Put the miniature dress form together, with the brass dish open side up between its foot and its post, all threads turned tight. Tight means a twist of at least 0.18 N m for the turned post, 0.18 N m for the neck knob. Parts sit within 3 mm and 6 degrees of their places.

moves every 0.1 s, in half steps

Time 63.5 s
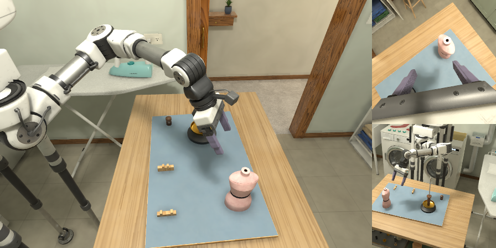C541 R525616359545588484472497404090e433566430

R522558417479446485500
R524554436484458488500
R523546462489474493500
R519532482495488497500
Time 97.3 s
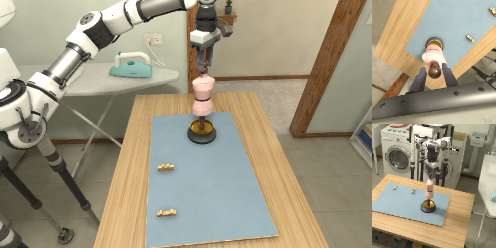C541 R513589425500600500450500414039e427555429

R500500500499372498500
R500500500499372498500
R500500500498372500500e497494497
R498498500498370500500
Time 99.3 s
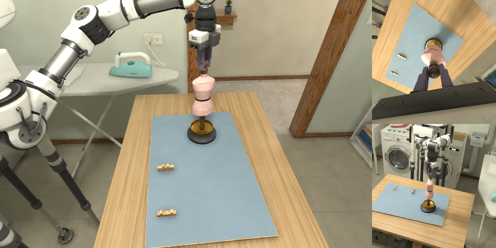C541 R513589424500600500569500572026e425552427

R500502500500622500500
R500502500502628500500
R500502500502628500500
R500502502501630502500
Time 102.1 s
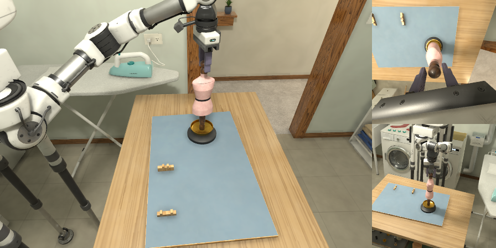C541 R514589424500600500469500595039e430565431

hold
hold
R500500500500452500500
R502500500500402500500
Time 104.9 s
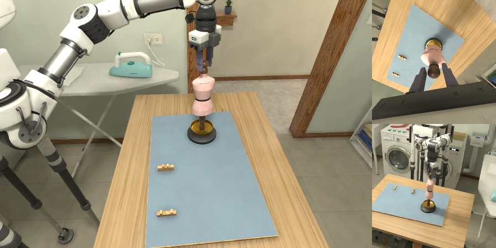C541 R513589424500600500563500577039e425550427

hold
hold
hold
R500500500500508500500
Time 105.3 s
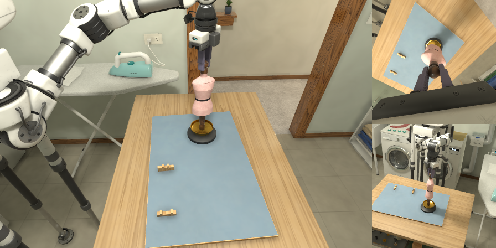C541 R513589424500600500561500579026e425550427

R500500500500550500500
R500502500500596500500
R500502500500622500500
R500502502502628500500
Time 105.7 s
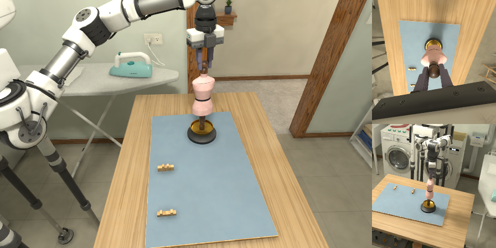C541 R513589424500600500596500527026e425553428

R500502502502630500500
R500502502502630500500
R500502502501628502500
R500502502501628502500
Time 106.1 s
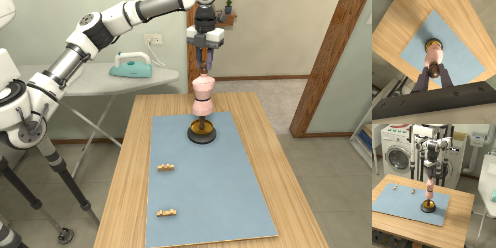C541 R513589424501600500581499442026e426557430

R500502502501628502500
R500502502501630502500
R501502502501630502500
R501502502501630502500
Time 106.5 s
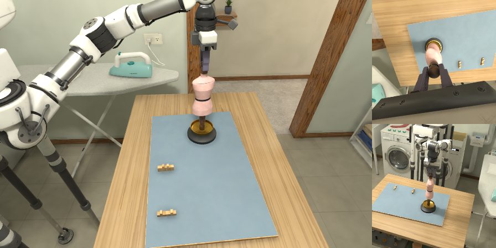C541 R513589424500600499506499400026e428560431

R501502502502628500500
R501502502502628500500
R502502500502628499500
R502502500502630499500e500498500
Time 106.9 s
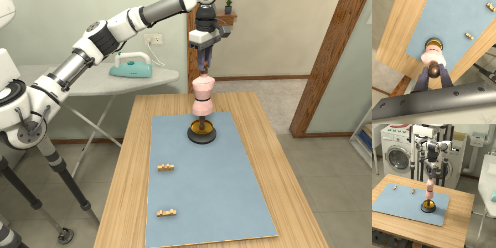C541 R513589424500600499427499432026e429563431

R502502500502630499500
R502502500502630499500
R502502500502628500500
R502502500500628500500e496494499
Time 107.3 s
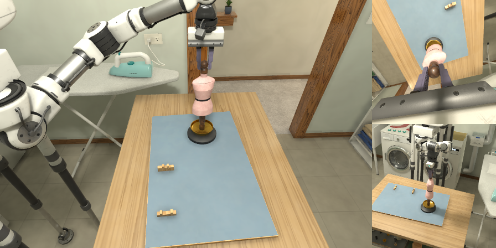C541 R513589424499600500401499514026e430564431

R502502500500630500500
R502502500500630500500
R502502499502630500500
R500502498502620500514
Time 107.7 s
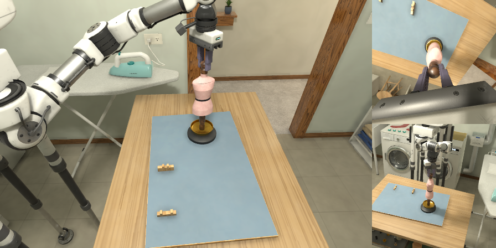C541 R513589424500600500448500585026e429564431

R500502498500580500500
R500502500500534500500
R500502500
R500500500502500500500
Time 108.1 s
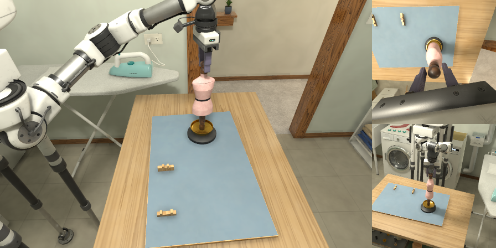C541 R513589424500600500470500596040e430565432

hold
hold
R500500500500452500500
R500500500498404500500
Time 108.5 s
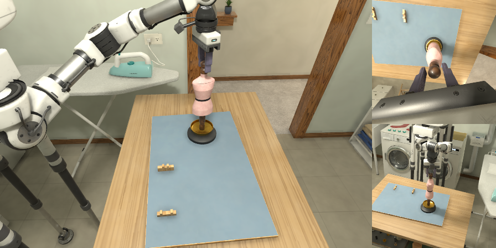C541 R514589424500600500452500588040e430564431

R500500500498378500500
R500500502500376500500
R501498502500376498500
R502498500500376498500e491480496
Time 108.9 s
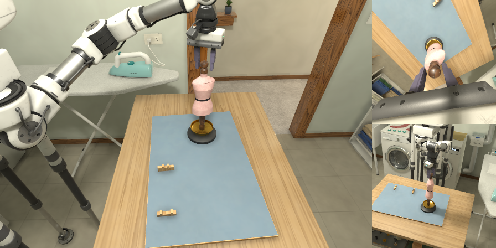C541 R514589424500600500403500522040e429562431

R500500500498376500500
R500500502498374500500
R500500502500374498500
R500500502500374498500
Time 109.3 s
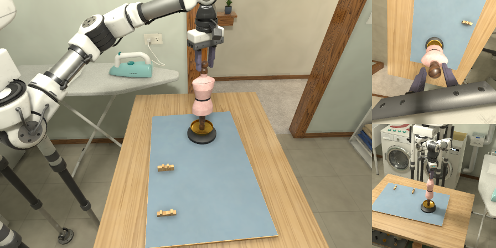C541 R514589425500600500420500441040e427558430

R500500500500376498500
R498500500498376500500
R500498500498376500500
R500498500499374498500
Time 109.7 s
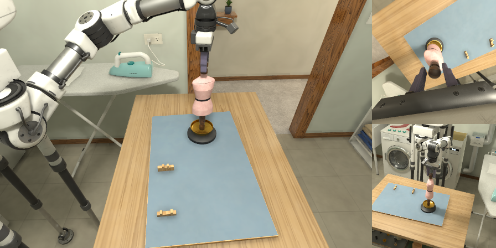C541 R514589425500600500492500400040e426555429

R500500500500376498500
R498500500500376500500
R498500500498376500500e499496498
R500500500499374498500
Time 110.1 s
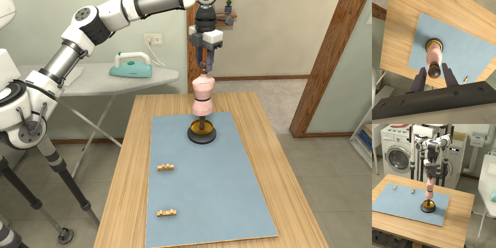C541 R513589424500600500570500429040e425552428

R500500500499376498500e501506504
R500498500500376500500
R500500498498376500500e501504502
R500500498500374500500e501504502
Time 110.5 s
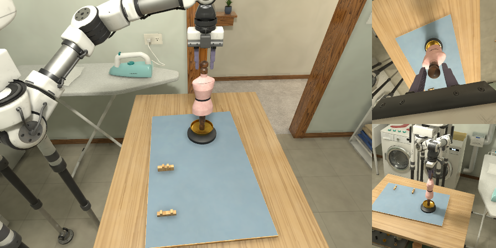C541 R513589424500600500600500507040e425552428

R500502500500374500500
R500500500500382500492e499494496
R500500500500424500500
R500500498500468500500
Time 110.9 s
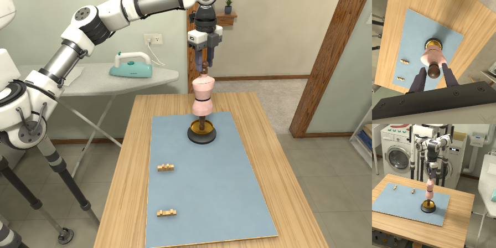C541 R513589424500600500575500566040e425552427

R500500500
hold
R500500500500500500492
hold
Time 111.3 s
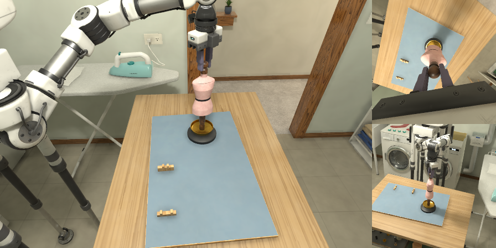C541 R513589424500600500574500567027e425551427

R500500500500500500492
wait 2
R500500500500508500500
R500500500500548500500
R500500500500592500500
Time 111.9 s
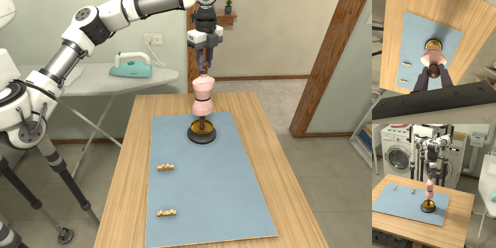C541 R513589424500600500586500551026e425552428

R500500500500616500500
R500502500500622500500
R500502502500622502500
R500502502501624502500
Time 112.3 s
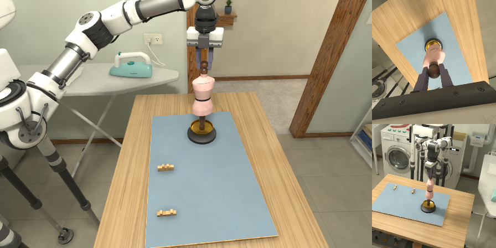C541 R513589424500600500596500471026e426556429

R500502502501622502500
R500502502501622502500
R500502502501622502500
R500502502501624502500
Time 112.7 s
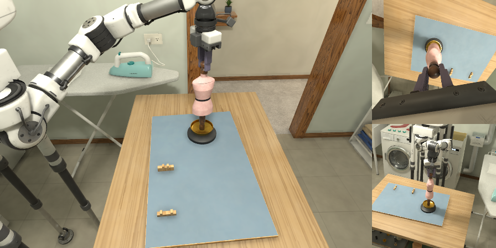C541 R513589424500600499541499409026e427559430

R501502502502624500500
R501502502502624500500
R501502502502622500500
R501502502502622500500
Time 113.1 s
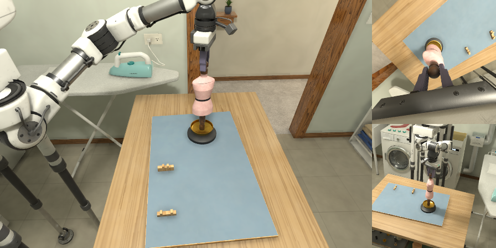C541 R513589424500600499459499409026e429562431

R501502502502622500500e500504500
R502502500502624500500e499494498
R502502500502624499500
R502502500502618499500
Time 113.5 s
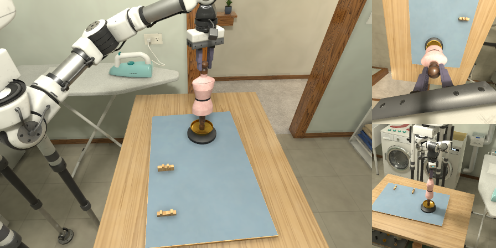C541 R513589424499600499405499470026e429562431

R502502500502596499500
R502502500502574500500
R502502500500560500500
R502504500500558500500e494488499
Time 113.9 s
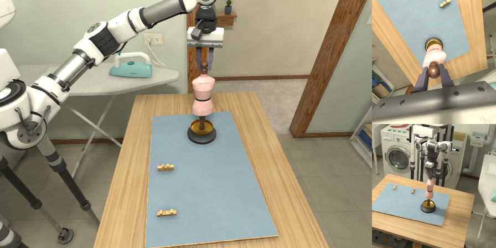C541 R513589424500600500402500520026e430564431

R502504500500556500500
R502504500500556500500
R502504500500558500500
R502504500500558500500
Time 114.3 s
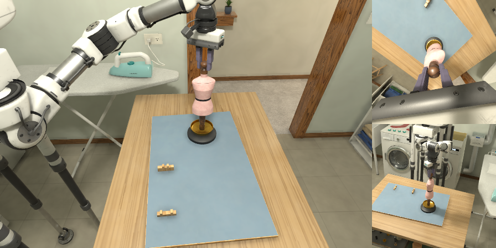C541 R513589425500600500417500555027e429563431

R500504498500558500500
R500504498500558500500
R500504498500558500500
R500504498500558500500
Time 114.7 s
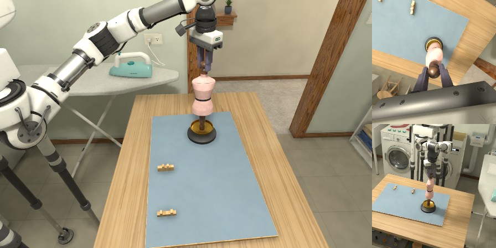C541 R513589424500600500443500582026e429564431

R500504498501558502500
R500504498501554502500
R500504498500538500500
hold
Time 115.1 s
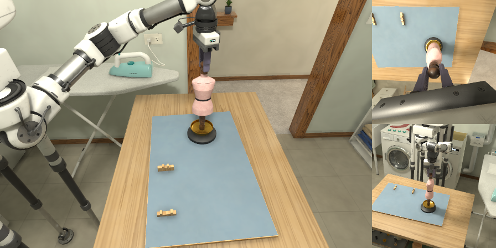C541 R513589424500600500470500595026e430565431

hold
hold
R500504498500500500529
hold
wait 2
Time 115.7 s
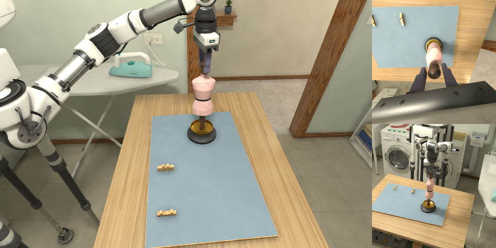C541 R513590424500600500470500596045e429565432

hold
hold
R500494500500494500500
R500486500500480500500
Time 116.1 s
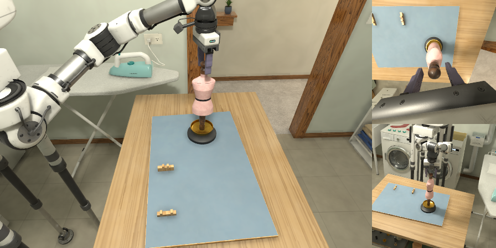C541 R513589424500600500468500595055e429565432

R500472500500456500500
R497458497498430500500
R487454493497412493500
R473460485499404487500
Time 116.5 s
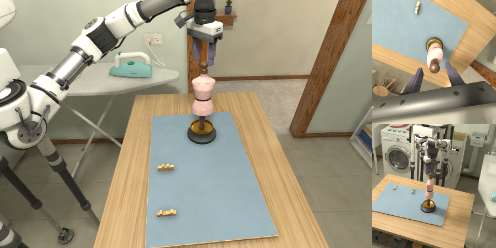C541 R512582423503600500427502568055e429560430

R454470477499404479540
R438482467498406473540
R427492462499412471540
R425496462499418471540e401504534
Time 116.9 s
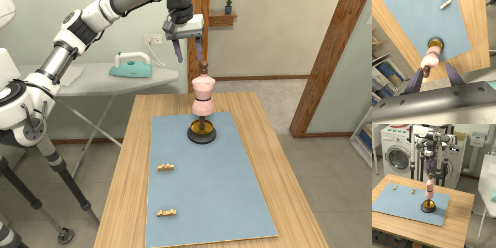C541 R499578417519598507402518512059e411556437

R436496466498430473540e427508524
R456498477499448479540e449506515
R474498488498470489529
R489500495
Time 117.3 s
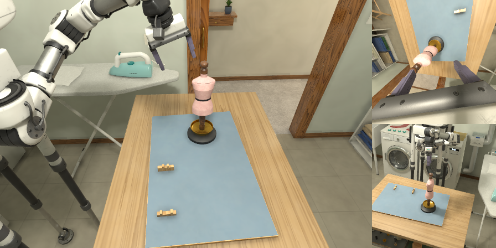C541 R491578413528595514406530481095e399557440

R496500499500498500500
hold
hold
hold
hold
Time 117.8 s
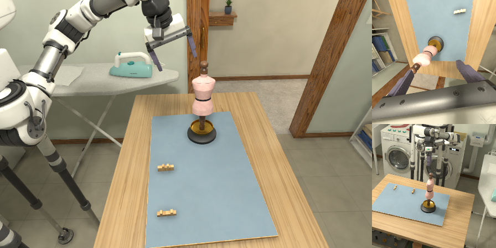C541 R491578413528595514406530481110e399557440

hold
hold
hold
hold
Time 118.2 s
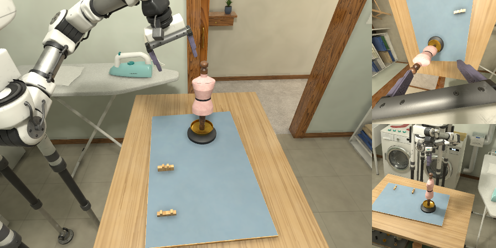C541 R491578413527595514406530481110e399557440

hold
hold
hold
hold
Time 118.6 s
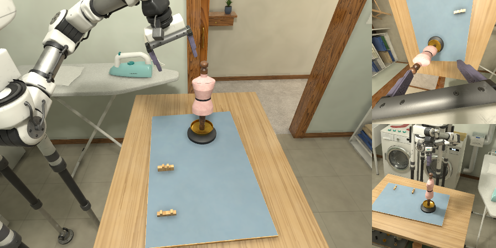C541 R491578413527595514406530481110e399557440

done
